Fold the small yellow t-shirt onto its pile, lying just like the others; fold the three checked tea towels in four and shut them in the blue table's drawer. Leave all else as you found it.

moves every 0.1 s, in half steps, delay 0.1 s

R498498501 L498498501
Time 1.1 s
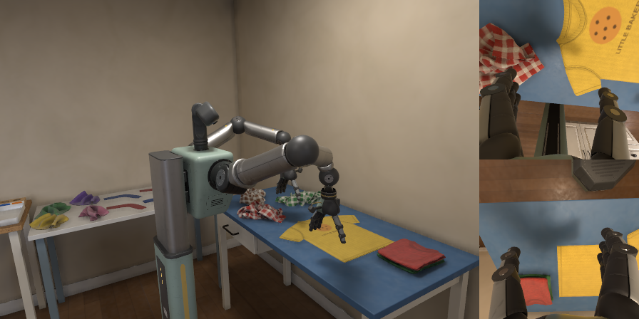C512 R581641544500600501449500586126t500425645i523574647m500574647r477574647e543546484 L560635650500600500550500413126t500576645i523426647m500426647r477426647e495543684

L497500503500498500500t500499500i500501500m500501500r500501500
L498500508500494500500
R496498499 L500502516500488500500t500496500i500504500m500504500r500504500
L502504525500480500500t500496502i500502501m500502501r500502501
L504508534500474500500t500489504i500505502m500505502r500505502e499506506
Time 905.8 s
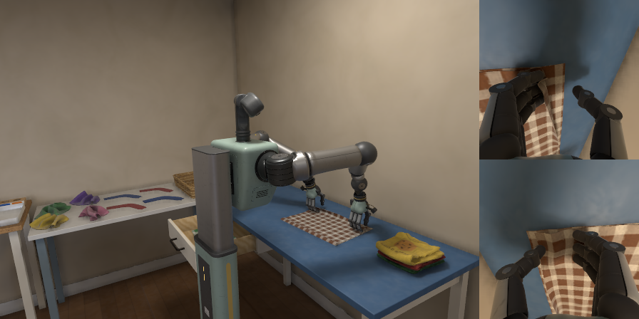C512 R648672627511599509415514449044t500468645i523530647m500530647r477530647e620564558 L612672699534592519580461545050t500532645i523465647m500464647r477470647e528567709

R497452497500500502500t500498500i500502500m500502500r500502500 L500452500491500512500t500502500m500502500r500498500
R491442494497500503500 L499442498491500514500i500502499m500504499
R482442488496500507500m500501500 L493440496490500516500t500502500i500507499r500499500
R474444481496500509500t500499500 L487442495490500518500i500508499
R465450475494500507500 L481448493490500518500i500506499
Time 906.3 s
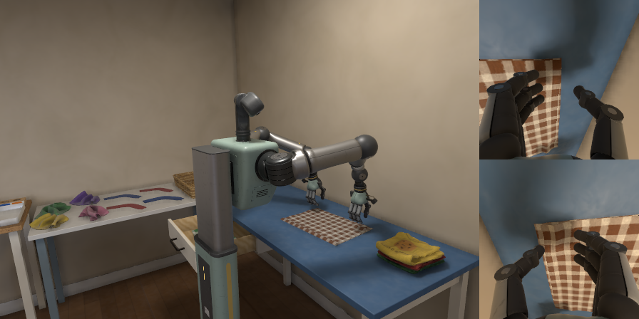C512 R646659626507599507415510448048t500467645i523532647m500532647r477532647e619556554 L611659699522597511584475548050t500534645i523463647m500466647r477468647e529559707

R459458472494500507500 L479456491490500516500m500501500
R463466473t500499500i500501500m500501500r500501500 L481464492492500515500r500499500
R472478479497500503500 L485476492496500509500
R482488488499500504500 L489488495497500505500
R491494496
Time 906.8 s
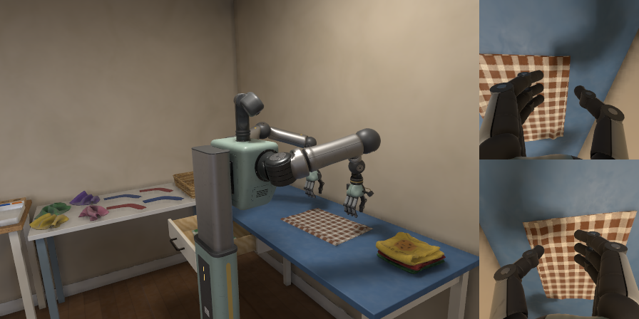C512 R637651619503600504415504448049t500466645i523533647m500533647r477533647e619551549 L607650697510599505587489549050t500534645i523467647m500467647r477467647e529555706

Re496494509
L498498500
hold
hold
R492500498500504500500 L499500496500504500500
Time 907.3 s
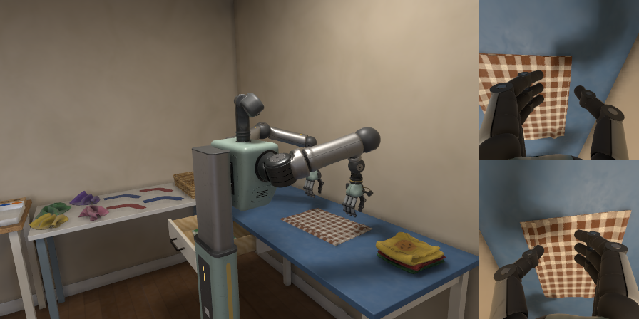C512 R636650619502600504415504448049t500466645i523533647m500533647r477533647e618550549 L606650697510599504587490549050t500534645i523467647m500467647r477467647e529555706

R482500500498508500500 L503500495500508500500
R465502502498516500500 L506502491501516502500
R450502503500524500500 L509502486501522502500
R438504502500530502500 L515504481501528502500e527496473
R434506501500532502500 L517504479501530504500
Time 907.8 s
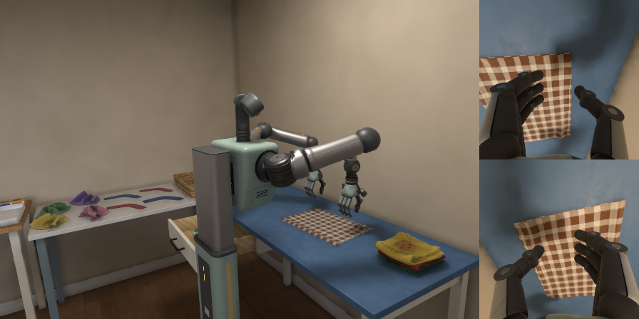C512 R628651620502600503408503461049t500466645i523533647m500533647r477533647e618551549 L609651694509600503593491537050t500534645i523467647m500467647r477467647e533554702

R433506505500534502500 L518504477501532504500
R437506506500534502500 L516506477501534504500
R439508508500534502500 L516508477501534502500
R443508507498534501500 L516508477501532502500
R446508510498536501500 L516508477501532504500
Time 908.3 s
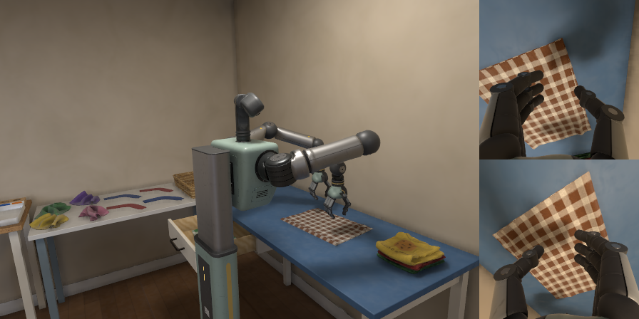C512 R612653621501600502400501492049t500466645i523533647m500533647r477533647e619554552 L614653688506600502600494507050t500534645i523467647m500467647r477467647e540554694

R452508511500536502500e496500528 L516508475501532504500
R456508512500536502500e490486533 L514508475501534502500
R460508513500534502500e493496529 L514508475501534502500
R461510516501534502500e499514522 L514508475500534502500
R465512517502534500500e498518524 L515512473500534502500
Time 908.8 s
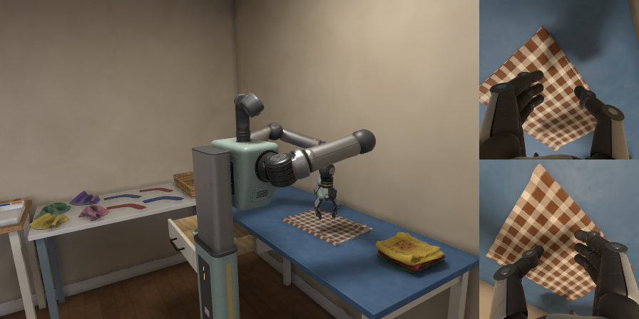C512 R600656624500600500403500524050t500466645i523533647m500533647r477533647e617555560 L618656682503600502597498475050t500534645i523467647m500467647r477467647e546555686

R468512515502534500500 L515512473501534502500e524522467
R465512517502534500500 L513514472501534502500e524526467
R467514517502534500500 L513514472501534502500e522528468
R470514515502534500500 L512514474501534502500e520526468
R472516516502536500500 L513516472501536502500e521524462
